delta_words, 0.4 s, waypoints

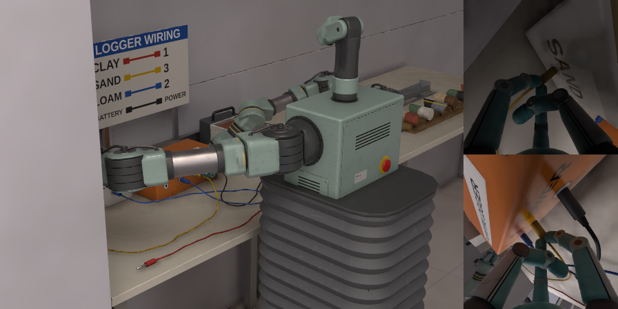R -91 914 2162, -65 75 -15, 68 48 -55, 17, tips 0 28 101, 8 11 146, -7 4 144. L -487 916 1845, -23 89 39, -45 -45 77, 13, tips 0 -28 100, 8 -2 143, -7 -3 142. Base. Camera 1821, 0 37 93, 100 0 0

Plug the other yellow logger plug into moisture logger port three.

R right 3 down 1 near 3 tipaway 0 close 17t500500500i495491496m510491492 L away 1 tipaway 0 close 13t500500500i487505492m509502495 B500500500
